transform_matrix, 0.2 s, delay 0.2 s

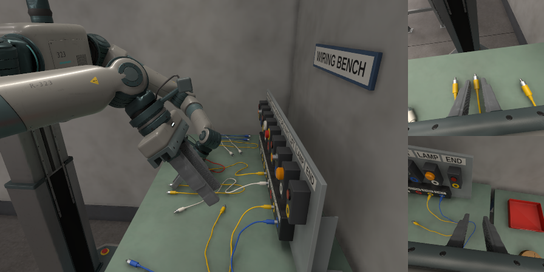R 622 -390 320, 57 1 -82, 1 -100 0, 34. L 415 81 17, -59 -3 -81, -4 100 0, 26. Base. Camera 667 -794 607, -13 91 -38, 99 12 -3
right matrix: 0.821 0.013 0.571 0.622 0.010 -1.000 0.009 -0.390 0.571 -0.001 -0.821 0.320; gripper: 0.034
left matrix: -0.806 -0.042 -0.590 0.415 -0.033 0.999 -0.027 0.081 0.591 -0.002 -0.807 0.017; gripper: 0.026
base: 0.000 0.000 0.000

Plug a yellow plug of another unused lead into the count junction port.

right matrix: 0.821 0.013 0.571 0.622 0.010 -1.000 0.008 -0.390 0.571 0.000 -0.821 0.320
left matrix: -0.805 -0.047 -0.592 0.416 -0.037 0.999 -0.028 0.082 0.592 -0.001 -0.806 0.035; gripper: 0.000
